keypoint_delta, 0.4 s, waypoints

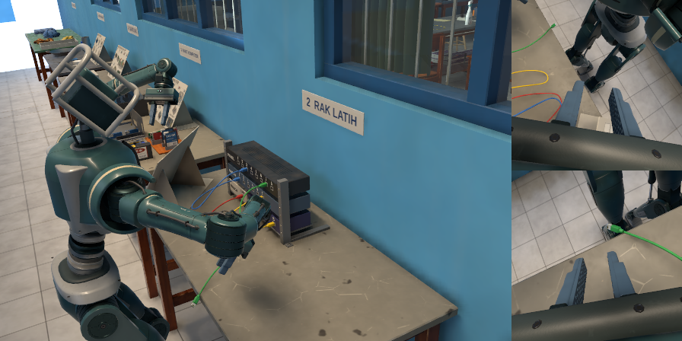R -154 830 1179, -55 82 -13, -23 0 97, 29. L -384 526 1643, -16 76 -62, -97 -1 24, 34. Base. Camera 1742, -3 41 91, 100 7 0

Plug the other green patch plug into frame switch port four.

R450528561557514476524514462 L500500500 B500500500
